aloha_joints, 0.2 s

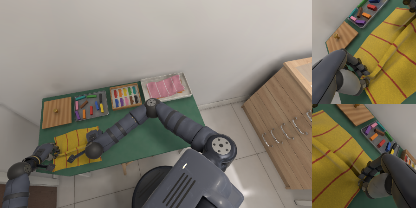R joints 76 -2 -93 86 -140 95 -78, 520 104 30, 0 0 -100, 97 -24 0, 0, tips 17 44 122, 21 58 125, 4 57 124, -12 54 121, -28 55 109. L joints 65 56 -72 83 90 -51 -22, 607 292 26, 0 0 -100, -74 67 0, 4, tips 16 -42 122, 21 -56 125, 4 -65 124, -13 -57 122, -28 -60 109. Torso joints 588. Base. Camera 146 45 924, 33 -34 -88, -68 -73 3
[1.134, 0.980, -1.252, 1.455, 1.567, -0.885, -0.379, 0.04, 0.016, -0.042, 0.122, 0.021, -0.056, 0.125, 0.004, -0.065, 0.124, -0.013, -0.057, 0.122, -0.028, -0.060, 0.109, 1.329, -0.032, -1.623, 1.502, -2.438, 1.656, -1.356, 0.00, 0.017, 0.044, 0.122, 0.021, 0.058, 0.125, 0.004, 0.057, 0.124, -0.012, 0.054, 0.121, -0.028, 0.055, 0.109, 0.588, 0.000, 0.000, 0.000]

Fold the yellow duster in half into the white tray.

[1.140, 0.981, -1.249, 1.460, 1.566, -0.893, -0.373, 0.00, 0.016, -0.049, 0.119, 0.020, -0.050, 0.123, 0.004, -0.065, 0.124, -0.013, -0.058, 0.122, -0.028, -0.060, 0.109, 1.334, -0.034, -1.619, 1.503, -2.433, 1.661, -1.357, 0.00, 0.016, 0.051, 0.119, 0.021, 0.053, 0.123, 0.004, 0.055, 0.123, -0.012, 0.054, 0.121, -0.028, 0.055, 0.109, 0.588, 0.000, 0.000, 0.000]
